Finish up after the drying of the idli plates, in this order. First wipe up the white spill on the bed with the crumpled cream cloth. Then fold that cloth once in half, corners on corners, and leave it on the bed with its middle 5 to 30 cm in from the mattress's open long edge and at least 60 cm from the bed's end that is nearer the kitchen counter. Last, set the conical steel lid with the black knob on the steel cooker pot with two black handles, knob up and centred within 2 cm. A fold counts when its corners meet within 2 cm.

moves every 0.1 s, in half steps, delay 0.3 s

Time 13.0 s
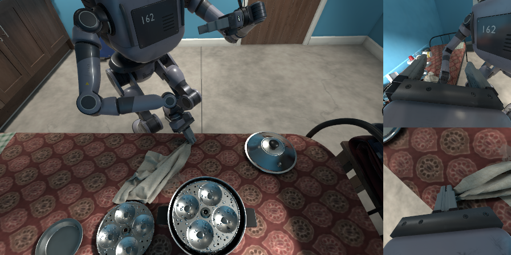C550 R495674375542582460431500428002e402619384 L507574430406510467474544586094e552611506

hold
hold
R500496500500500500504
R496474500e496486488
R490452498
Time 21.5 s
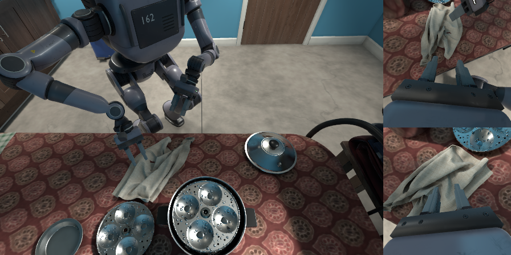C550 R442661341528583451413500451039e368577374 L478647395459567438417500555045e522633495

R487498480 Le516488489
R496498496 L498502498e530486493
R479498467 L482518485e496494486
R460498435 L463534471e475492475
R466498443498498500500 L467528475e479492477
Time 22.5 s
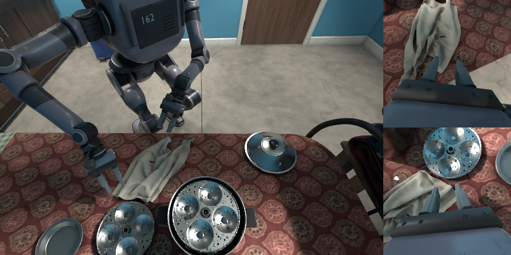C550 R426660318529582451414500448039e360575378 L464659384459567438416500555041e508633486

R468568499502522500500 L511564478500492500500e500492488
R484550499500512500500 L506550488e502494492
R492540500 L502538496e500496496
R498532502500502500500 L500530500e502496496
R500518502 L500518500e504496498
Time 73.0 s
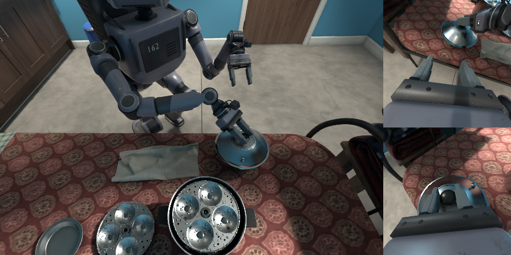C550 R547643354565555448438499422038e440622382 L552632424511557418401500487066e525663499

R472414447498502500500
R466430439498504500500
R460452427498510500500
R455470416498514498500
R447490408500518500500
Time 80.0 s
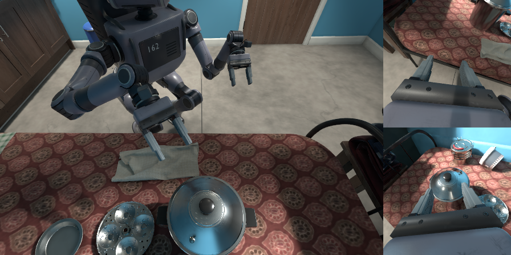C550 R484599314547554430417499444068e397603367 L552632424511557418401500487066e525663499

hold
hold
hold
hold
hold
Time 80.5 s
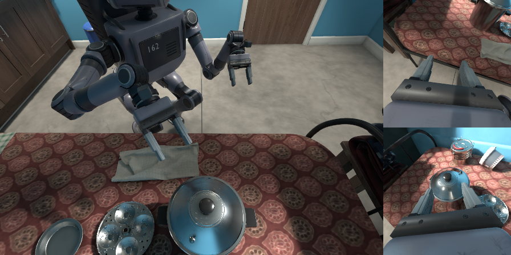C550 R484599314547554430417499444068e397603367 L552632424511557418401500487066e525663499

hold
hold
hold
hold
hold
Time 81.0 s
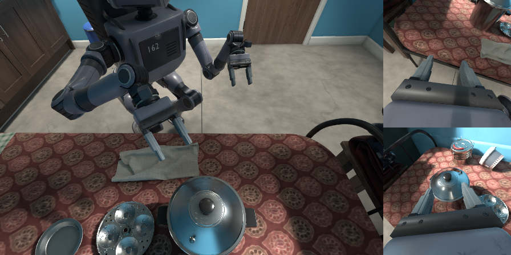C550 R484599314547554430417499444068e397603367 L552632424511557418401500487066e525663499

done
